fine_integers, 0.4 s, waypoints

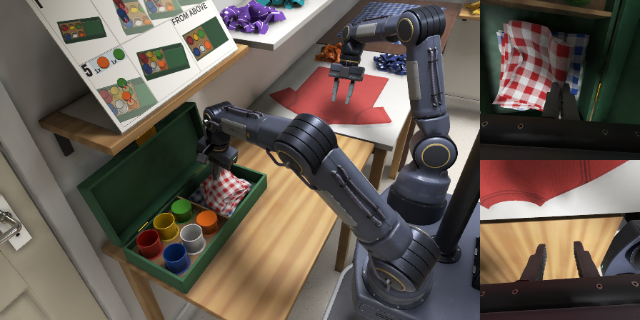R 385 -392 120, 0 44 -90, -100 -1 -1, 38. L 605 110 88, 22 -1 -98, 97 -2 22, 3. Base. Camera 93 744 802, 42 -65 -64, -87 -49 -8
38477,-39234,11960,-19833,19571,4493,3849,60466,10972,8791,21269,20750,2295,284,0,0,0

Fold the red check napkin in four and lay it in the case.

38447,-39244,11953,-19838,19587,4481,3849,62079,10968,5991,21612,21105,1712,0,-1,-5,0
